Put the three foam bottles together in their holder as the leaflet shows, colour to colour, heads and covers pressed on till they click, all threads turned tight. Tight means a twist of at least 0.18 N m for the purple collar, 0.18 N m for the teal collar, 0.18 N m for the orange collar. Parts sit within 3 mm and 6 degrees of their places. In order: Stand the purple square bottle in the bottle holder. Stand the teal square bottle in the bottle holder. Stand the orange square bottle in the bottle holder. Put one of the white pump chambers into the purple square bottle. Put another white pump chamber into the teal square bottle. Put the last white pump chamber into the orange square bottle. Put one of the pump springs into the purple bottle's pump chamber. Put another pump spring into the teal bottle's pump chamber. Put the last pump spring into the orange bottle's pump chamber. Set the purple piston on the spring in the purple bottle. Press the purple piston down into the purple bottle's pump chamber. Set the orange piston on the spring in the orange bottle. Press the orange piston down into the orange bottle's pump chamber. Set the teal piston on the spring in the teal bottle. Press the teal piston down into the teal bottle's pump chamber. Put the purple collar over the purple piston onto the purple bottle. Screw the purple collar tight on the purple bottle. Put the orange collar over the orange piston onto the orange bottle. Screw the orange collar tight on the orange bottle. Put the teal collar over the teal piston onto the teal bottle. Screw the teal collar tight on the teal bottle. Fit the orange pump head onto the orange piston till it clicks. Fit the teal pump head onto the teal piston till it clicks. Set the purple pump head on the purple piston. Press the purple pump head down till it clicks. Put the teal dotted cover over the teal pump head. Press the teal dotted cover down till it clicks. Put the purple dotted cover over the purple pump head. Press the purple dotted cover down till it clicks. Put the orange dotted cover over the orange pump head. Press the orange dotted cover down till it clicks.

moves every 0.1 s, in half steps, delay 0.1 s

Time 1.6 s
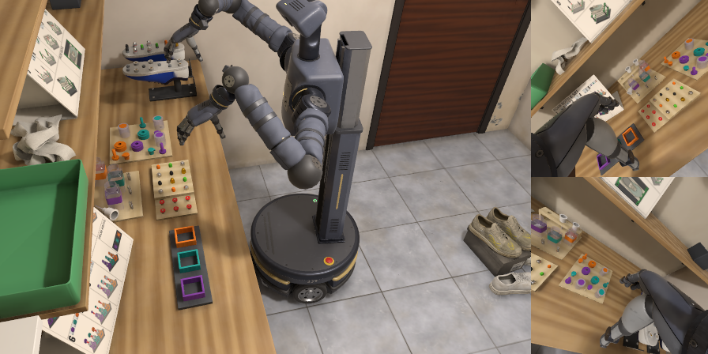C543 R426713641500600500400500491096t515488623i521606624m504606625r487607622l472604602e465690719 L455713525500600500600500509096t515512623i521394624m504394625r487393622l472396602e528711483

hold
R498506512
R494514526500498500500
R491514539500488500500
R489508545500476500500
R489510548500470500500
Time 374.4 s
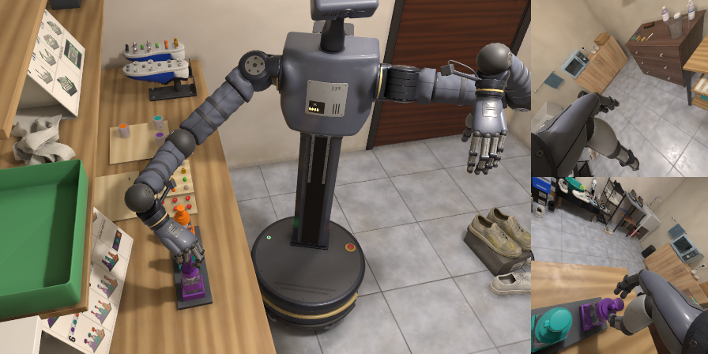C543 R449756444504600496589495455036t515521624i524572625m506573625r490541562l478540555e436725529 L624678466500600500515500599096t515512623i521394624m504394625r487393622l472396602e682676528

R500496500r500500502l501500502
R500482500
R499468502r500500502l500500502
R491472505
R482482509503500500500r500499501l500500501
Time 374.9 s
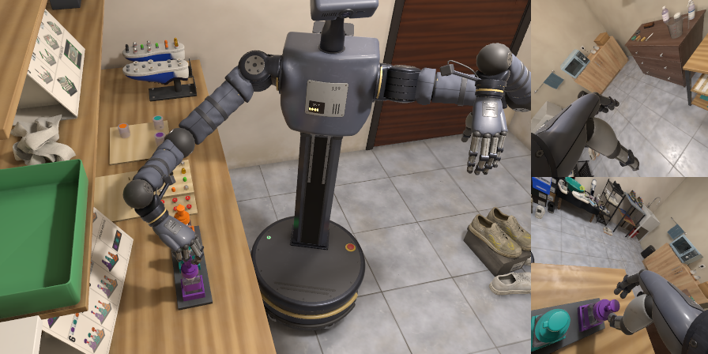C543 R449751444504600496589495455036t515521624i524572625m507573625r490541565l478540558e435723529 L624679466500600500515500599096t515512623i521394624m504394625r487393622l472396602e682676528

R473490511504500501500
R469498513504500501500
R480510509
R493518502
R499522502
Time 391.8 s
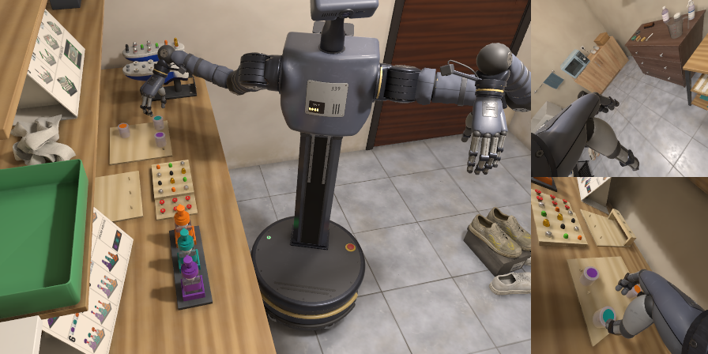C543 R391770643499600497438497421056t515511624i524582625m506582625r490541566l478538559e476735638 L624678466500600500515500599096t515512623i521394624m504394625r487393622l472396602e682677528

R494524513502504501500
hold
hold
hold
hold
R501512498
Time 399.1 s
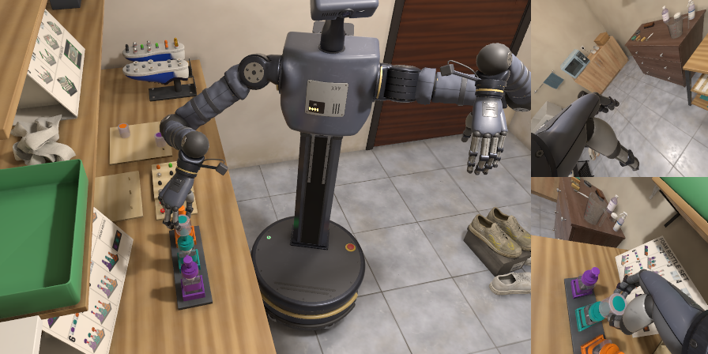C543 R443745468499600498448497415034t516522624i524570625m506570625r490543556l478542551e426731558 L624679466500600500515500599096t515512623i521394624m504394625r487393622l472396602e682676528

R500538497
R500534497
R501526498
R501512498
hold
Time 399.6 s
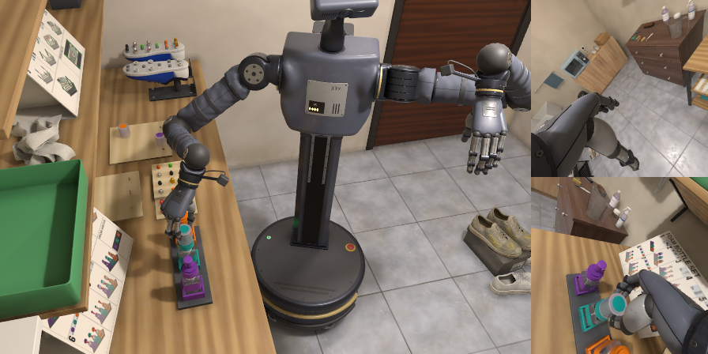C543 R443754468499600498448497415035t515520624i524571625m505570625r490543556l478542551e428734561 L624679466500600500515500599096t515512623i521394624m504394625r487393622l472396602e682676528

hold
hold
Rt500511498i499495499m500495499
Rt500501500i500500501m500500501
Rt500499500i500502500m500502500
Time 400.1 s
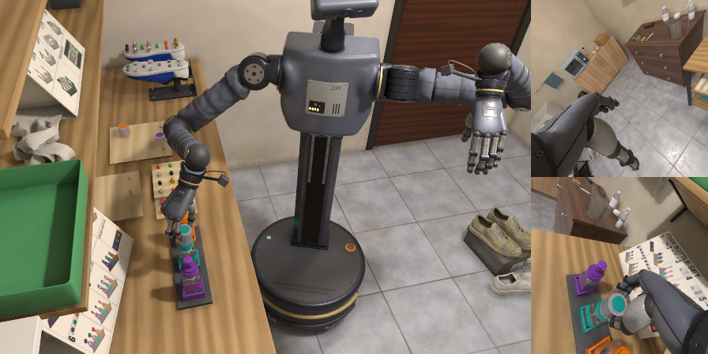C543 R444754468498600497448497415036t515520624i524571625m505570625r490543556l478542551e428734561 L624679466500600500515500599096t515512623i521394624m504394625r487393622l472396602e682676528

Rt500498500i500503500m500503500
Rt500497499i500504499m500504499
Rt500495500i500506500m500507500r500499502l500499501
Rt500497500r500497503l501497503
R500500500m501503500r500498506l501497505
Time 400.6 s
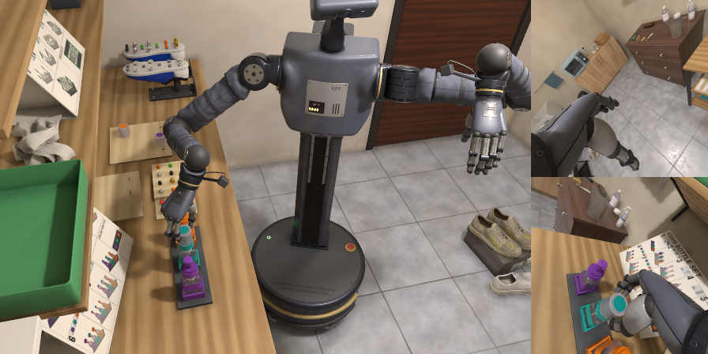C543 R443755468499600498448498415045t515515624i524576625m505576625r490543556l478542551e428734561 L624679466500600500515500599096t515512623i521394624m504394625r487393622l472396602e682676528

Rt500501500r500499504
Rt500501500l500500505
Rr500500502
Rr500500502
R500490500r500500502l501500502
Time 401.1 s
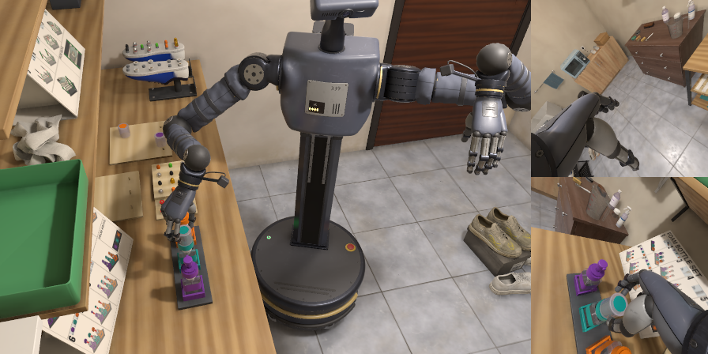C543 R443755468499600498448498415049t515515624i524579626m506579625r490540562l478539558e428734561 L624679466500600500515500599096t515512623i521394624m504394625r487393622l472396602e682676528

R500474500r500500502
R500464503r500500502
R503468505r500500502
R507478514
R515488526
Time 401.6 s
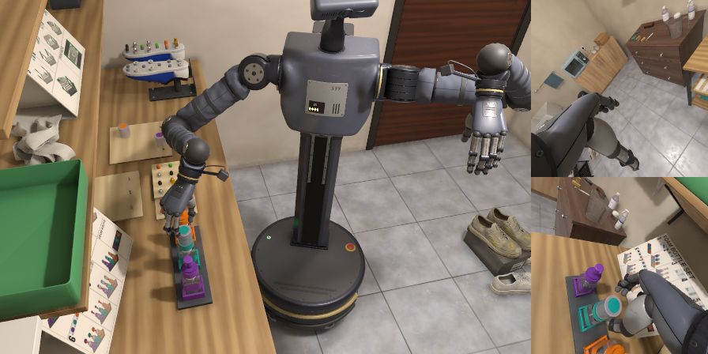C543 R444749468499600498448497415049t515515624i524579626m506579625r490540565l479539560e427732559 L624679466500600500515500599096t515512623i521394624m504394625r487393622l472396602e682676528

R519498531
R515502526
R509508518
R504518508
R502522501
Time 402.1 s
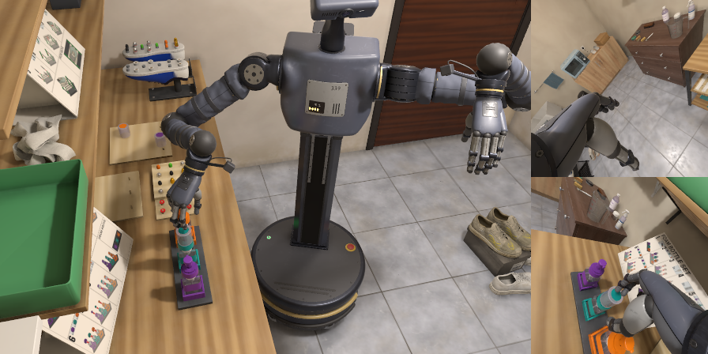C543 R448748475499600498448497415049t515515624i524579626m506579625r490540566l479539560e426732563 L624678466500600500515500599096t515512623i521394624m504394625r487393622l472396602e682676528

R502522501
R502522504
R502530504
R502536504i499500500
R501542506m500500501
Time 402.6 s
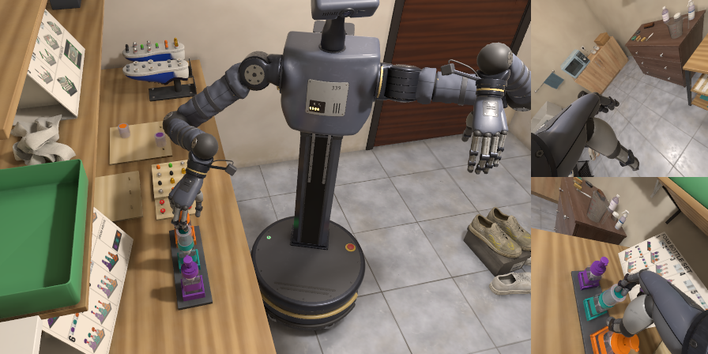C543 R448751475498600495448494415049t515515624i524579625m506579624r490540566l479539560e427733565 L625678466500600500515500599096t515512623i521394624m504394625r487393622l472396602e682676528

R499544504
R502544504
Rm501500502
R500542503
R500538503i500499501m501499503
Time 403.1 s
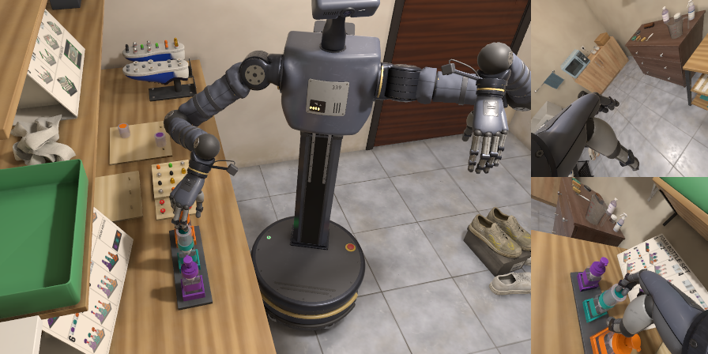C543 R448752475496600492448491415050t515515624i524580625m506580624r490540566l479539560e427734567 L625679467500600500515500599096t515512623i521394624m504394625r487393622l472396602e682676528

R499530502
R498520499i500498501
R498506496
R498494496m501499502
R498484499
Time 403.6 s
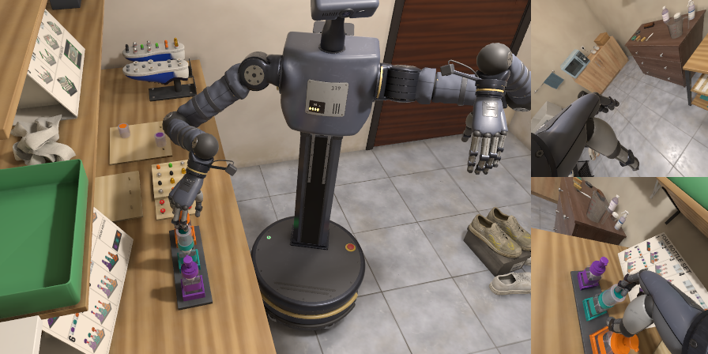C543 R448751475497600496448495415049t515515624i524578626m506578626r490540566l479539560e427733565 L624679466500600500515500599096t515512623i521394624m504394625r487393622l472396602e682677528

R500480500m500500501
Ri500501500m499500499
R500496500
Rm500501498
Rm500501499
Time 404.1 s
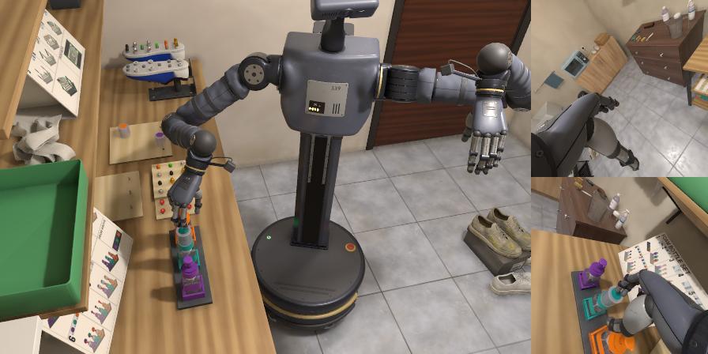C543 R448748475499600498448497415049t515515624i524579626m506578626r490540566l479539560e426732563 L624678466500600500515500599096t515512623i521394624m504394625r487393622l472396602e682676528

hold
R497498503500498500500t500496500i500503499m500504500
R489492514501496496500
R474486528504494493500t500497500i500503500e474470541
R454488550505490488500e467454574
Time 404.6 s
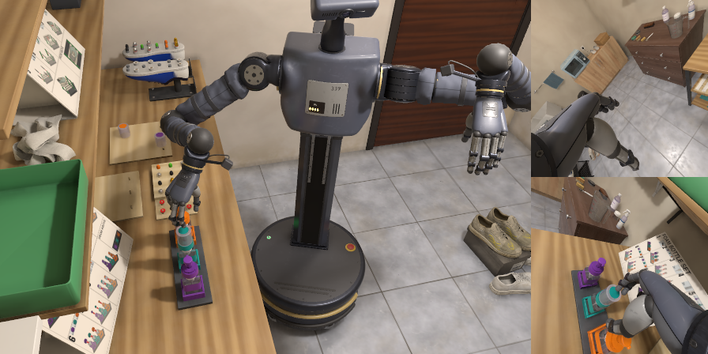C543 R446747477501600499450499414055t515512624i524581625m506582625r490540566l479539560e425731564 L624679466500600500515500599096t515512623i521394624m504394625r487393622l472396602e682676528

R437494567506486487500e474456600
R432502576507484488500e494478601
R431508580508484491500e516506591
R431512580509486495500e528524575
R434516580513488500500
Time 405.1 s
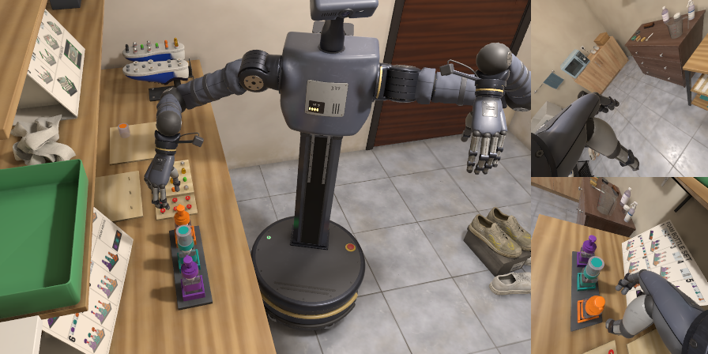C543 R429747496511599505462509408056t515511624i524583626m506583625r490540566l479539560e422725588 L624678466500600500515500599096t515512623i521394624m504394625r487393622l472396602e682677528

R437522583513490506500
R441528584512492510500
R447530586513494516500
R450530589512498520500
R456530591509500520500
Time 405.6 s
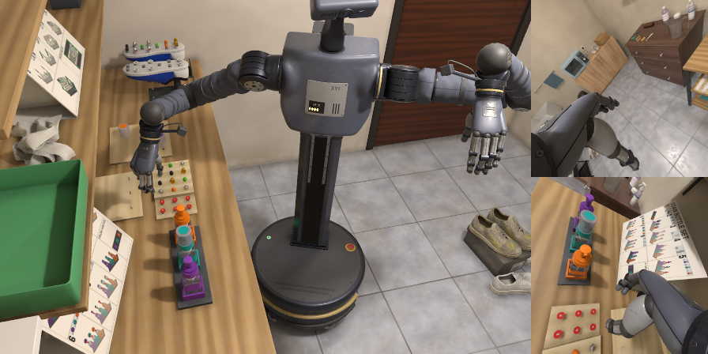C543 R413753520502599517469517407056t515511624i524583626m506583625r490540566l479539560e432731605 L624678466500600500515500599096t515512623i521394624m504394625r487393622l472396602e682676528

R462530593508502519500
R468528595504504517500
R471526598503506515500
R475524599501508511500
R478520601498508509500
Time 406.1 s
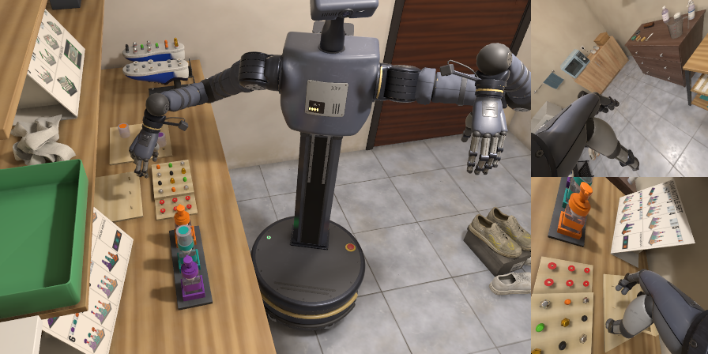C543 R403761547487597522463515409056t515511624i524583626m506583625r490540566l479539560e450735623 L624678466500600500515500599096t515512623i521394624m504394625r487393622l472396602e682676528

R482516604495510503500
R485512607494512501500e580510535
R487510606491512498500e578520518
R489510605490512497500e570512516
R490510606489514494500e559498520
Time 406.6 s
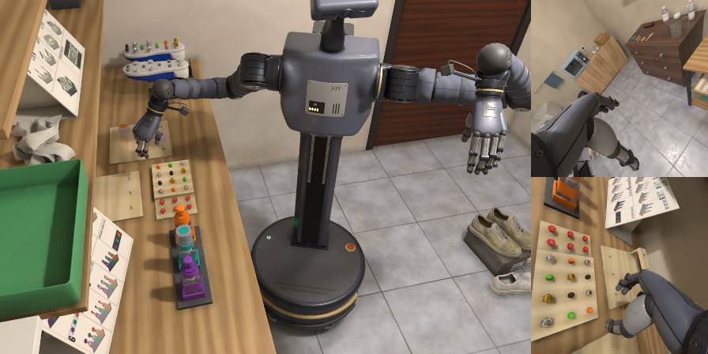C543 R399764573487598517454509412056t515511624i524583626m506583625r490540566l479539560e472738634 L624679466500600500515500599096t515512623i521394624m504394625r487393622l472396602e682677528

R490510609488514493500e549492520
R490512609487514494500
R492514607487516494500e533506501
R494518601485516493500e521520487
R496524590486514491500e512514489
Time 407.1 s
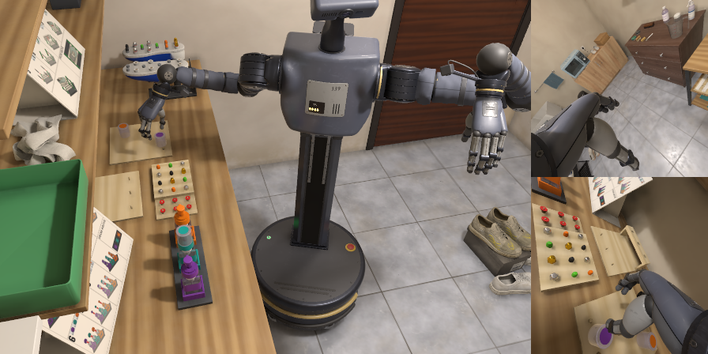C543 R397768605494600505441501419056t515511624i524583626m506583625r490540566l479539560e485738638 L624678466500600500515500599096t515512623i521394624m504394625r487393622l472396602e682677528

R498530566491510495500
R498530537495506496500
R499518514
R500506503
hold
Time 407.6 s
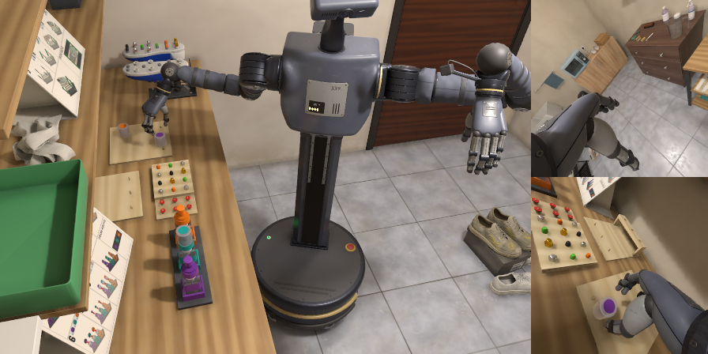C543 R397774617499600498436498423056t515511624i524583626m506583625r490540566l479539560e487740636 L624678466500600500515500599096t515512623i521394624m504394625r487393622l472396602e682676528

hold
R500512497
R499524494
R498532496
R500534497
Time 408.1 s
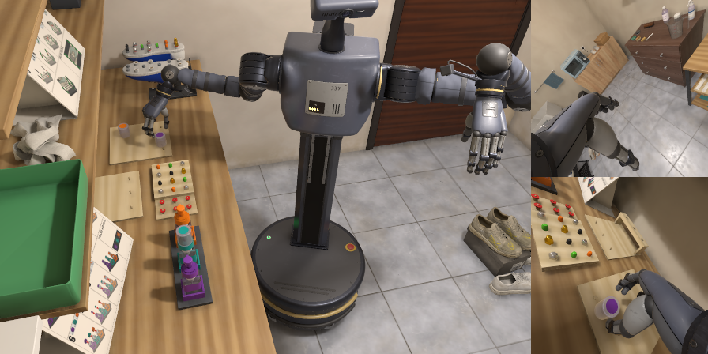C543 R397777617499600499436498423056t515511624i524583626m506583625r490540566l479539560e488741635 L624679466500600500515500599096t515512623i521394624m504394625r487393622l472396602e682676528

R501528498
R500520500
R500512500
R500504500
hold
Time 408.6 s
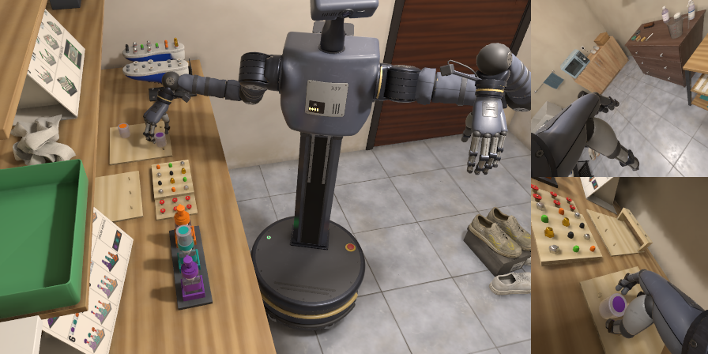C543 R397783616499600498436498423056t515511624i524583626m506583625r490540566l479539560e488743633 L624679466500600500515500599096t515512623i521394624m504394625r487393622l472396602e682676528

hold
Rt500506500i500495500m500495500
hold
Ri500495500m500495500
Rt500504500i500495500m500495500
Rt500504500i500494500m500495500
Ri500494500m500495500
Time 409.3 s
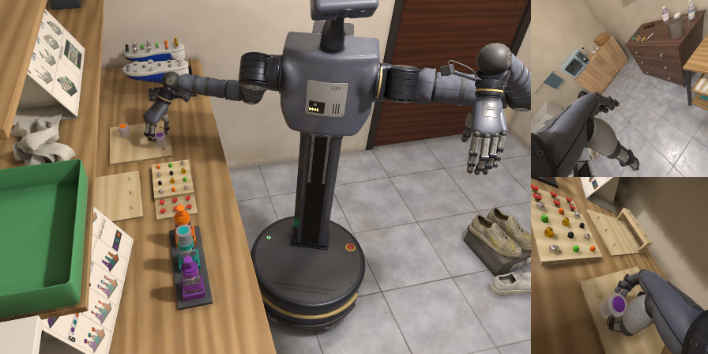C543 R397783616499600499436498423044t515517624i524577626m506577625r490540566l479539560e488743633 L624679466500600500515500599096t515512623i521394624m504394625r487393622l472396602e682676528

Rt500504500i500494500m500495500
Rt500499500i500499500m500498500
Rt501507499i499496499m500498499l500500499
Rt501516497i499493498m500495498r500500497l500500497
Rt502522495i499490497m500492497l501500497
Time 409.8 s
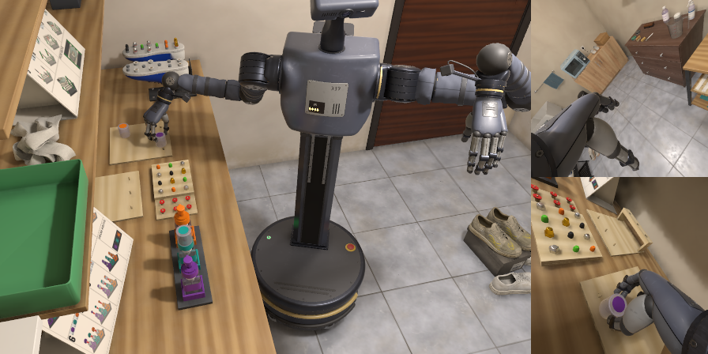C543 R397783616499600499436498423038t515519624i524572626m506572625r490540566l479539559e488743633 L624679466500600500515500599096t515512623i521394624m504394625r487393622l472396602e682676528

Rr500500497
R500492500i499489498m499490498r500500497l501501497
R500476500t501519496
R503458487498502499500r500500497
R505446465498504496500m500491497r500500497l500500498
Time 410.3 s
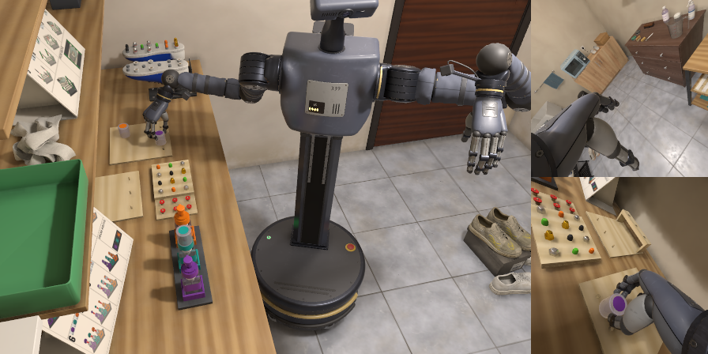C543 R397780616499600498436498423034t515521624i524570625m506571625r490540561l479540555e488742634 L624679466500600500515500599096t515512623i521394624m504394625r487393622l472396602e682676528

R509442442498504493500
R514446421499506492500r500501497l500500498
R515452406498508490500
R516458402496508489500e471508489
R516464402498506490500t501520495m500492497r499501499l500501499e464510484
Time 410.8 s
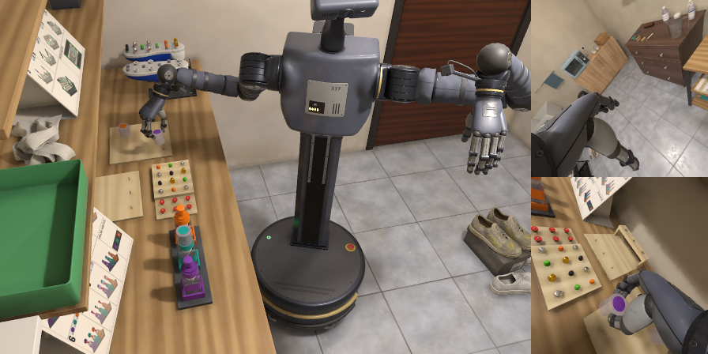C543 R400765596506600497432501427034t515521624i524570625m506570625r490541557l479540552e485741635 L624679466500600500515500599096t515512623i521394624m504394625r487393622l472396602e682676528

R516466399498506490500e457508483
R516468399498504490500e451506480
R517470400498504490500r500502499l500501499
R517470400498504493500
R517472397499502494500
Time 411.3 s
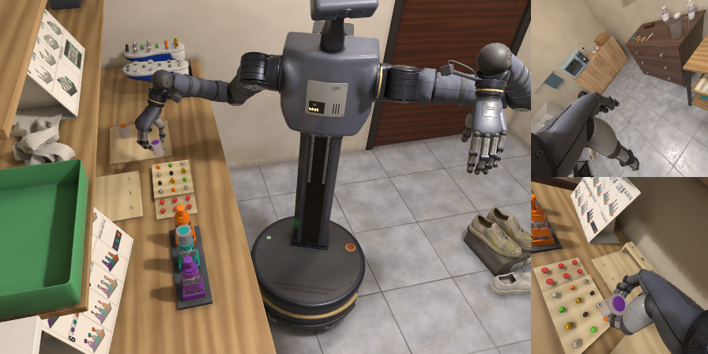C543 R405756568514599495429507430034t515521624i524570625m506571625r490543556l478542551e473743630 L624678466500600500515500599096t515512623i521394624m504394625r487393622l472396602e682677528

R518474396499500494500
R518474396498500496500
R519474399500500497500
R519474399501498498500
R520474397500496500500
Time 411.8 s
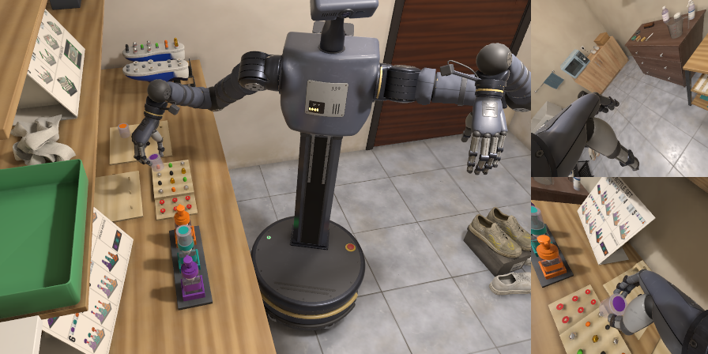C543 R410749540518598495429509430034t515521624i524570625m506571625r490543556l478542551e454742620 L624679466500600500515500599096t515512623i521394624m504394625r487393622l472396602e682677528

R520474397502496501500
R522476399502494501500
R523476397502494504500
R524478395502492504500
R525478394501492506500
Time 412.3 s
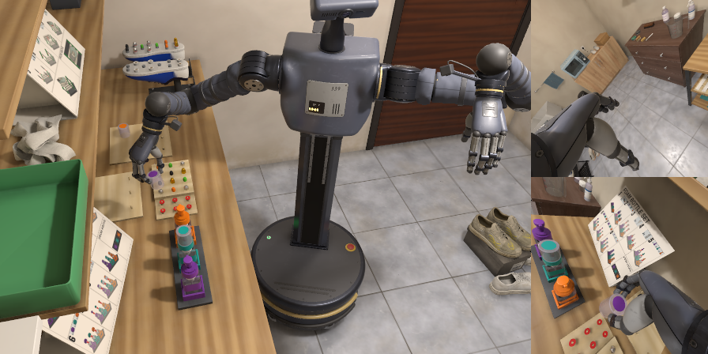C543 R416742511516599499432510427034t515521624i524570625m506571625r490543556l478542551e433734602 L624679466500600500515500599096t515512623i521394624m504394625r487393622l472396602e682677528

R525480401502492507500
R526484412502492507500
R525486419501494506500
R523488431499496504500
R519492443499496504500e489472441
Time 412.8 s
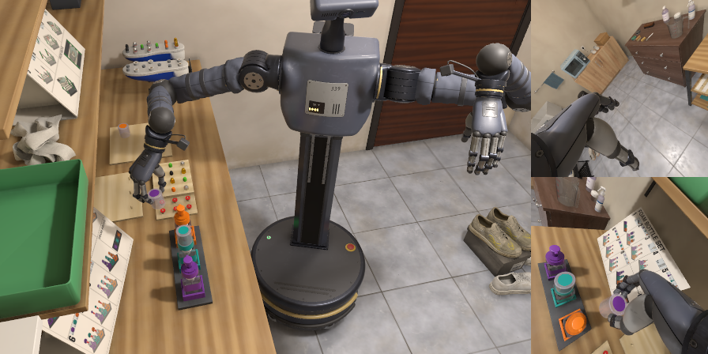C543 R422738487509600502437508423034t515521624i524570625m506571625r490543556l478542551e416713582 L624679466500600500515500599096t515512623i521394624m504394625r487393622l472396602e682677528

R519494446499496504500
R524494437499498504500
R535494420501498506500
R548496407499500507500
R556498404498504509500
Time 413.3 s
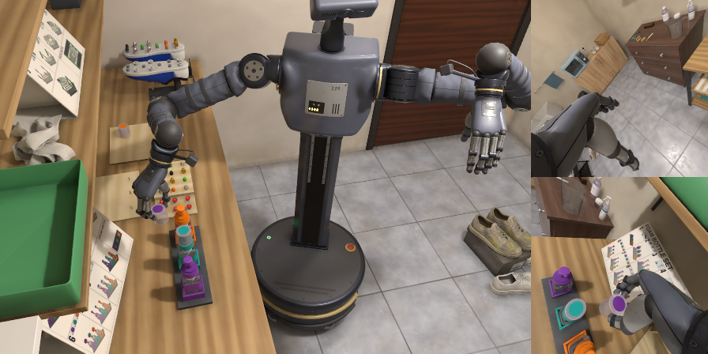C543 R428736468505600503438505422034t515521624i524570625m506571625r490543556l478542551e418716561 L624678466500600500515500599096t515512623i521394624m504394625r487393622l472396602e682677528

R560504409496510507500
R561512420495514506500
R556522435493514505500
R543526458495512503500
R525524476496508502500
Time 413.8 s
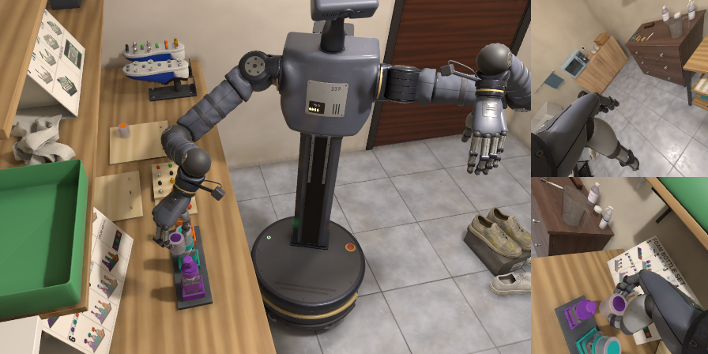C543 R444740446499600500430499429034t515521624i524570625m506571625r490543556l478542551e432724534 L624679466500600500515500599096t515512623i521394624m504394625r487393622l472396602e682677528

R509514492497504500500
hold
hold
hold
R513504500
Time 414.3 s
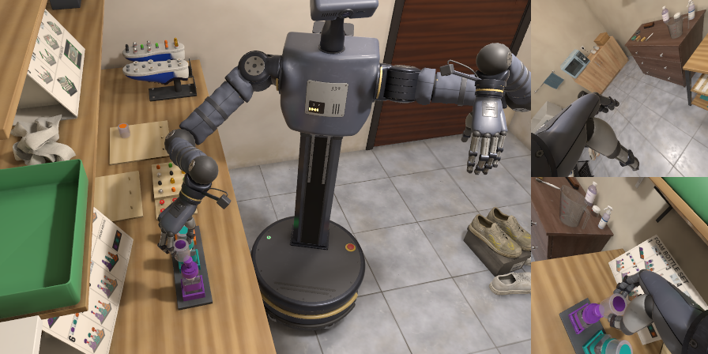C543 R446742444498600499428498431034t515521624i524570625m506571625r490543556l478542551e435726531 L624678466500600500515500599096t515512623i521394624m504394625r487393622l472396602e682677528

R521508499
R517514501
R507522501
R501528498
R500532500
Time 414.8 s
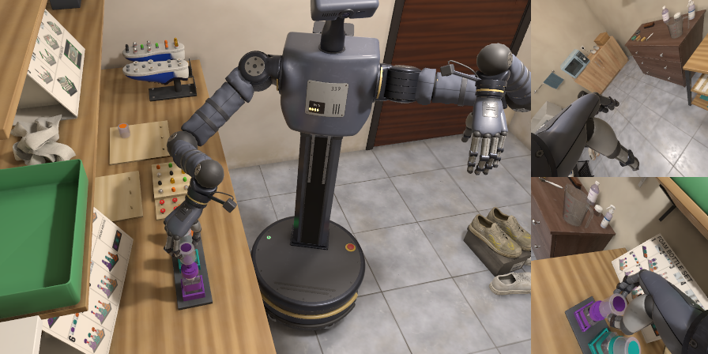C543 R449745444498600499428498431034t515521624i524570625m506571625r490543556l478542551e437728531 L624679466500600500515500599096t515512623i521394624m504394625r487393622l472396602e682677528

R501532498
R500528497
R500524497
R501520498
hold
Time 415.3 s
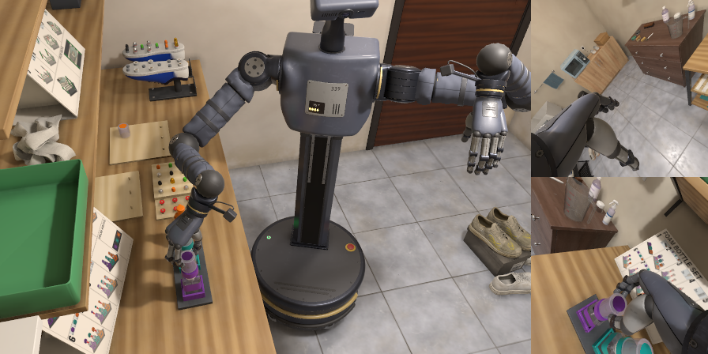C543 R449754444498600499428498431035t515521624i524571626m506572625r490543556l478542551e438731533 L624679466500600500515500599096t515512623i521394624m504394625r487393622l472396602e682677528

R500504500
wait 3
Rt501510498i499494499m500495499
Rt500499500i500499500m500499500
Rt500499500i500502500m500502500
Rt500498500i500503500m500503500
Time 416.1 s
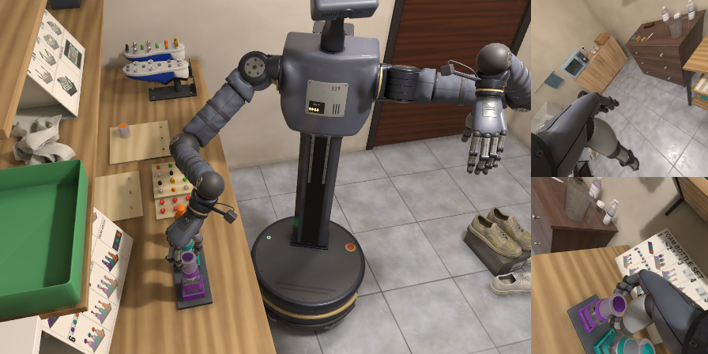C543 R449755444498600498428498431038t515518624i525571626m506572625r490543556l478542551e438731533 L624679466500600500515500599096t515512623i521394624m504394625r487393622l472396602e682677528

Rt500497500i500504500m500504500
Rt500495500i500507500m500506500r500499502l500499501
Rt500497500m500504500r500496504l501497503
Ri499503500r500499505l500499504
Rr500499503l501499503
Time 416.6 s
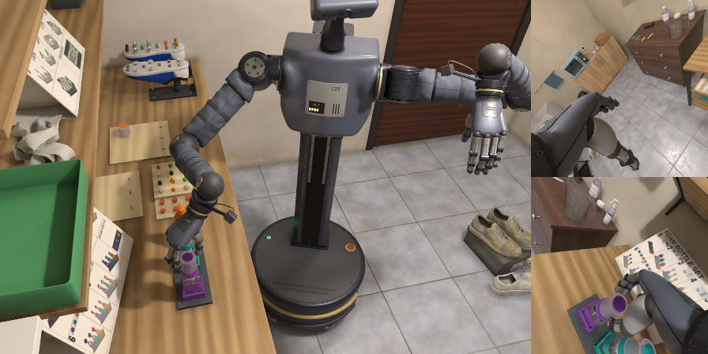C543 R449755444498600499428498431050t514514624i525579626m506579625r490541558l478540553e438731533 L624679466500600500515500599096t515512623i521394624m504394625r487393622l472396602e682677528

Rr500501505l501499506
hold
hold
R500490500r500500502
R500474500
